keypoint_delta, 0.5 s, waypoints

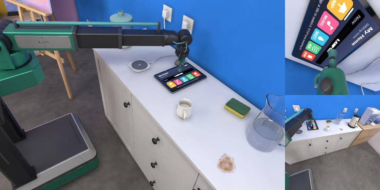R 203 695 933, 0 100 0, -99 0 14, 40. Camera 1535, 0 69 73, 100 0 0

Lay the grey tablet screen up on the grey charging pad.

R500530497
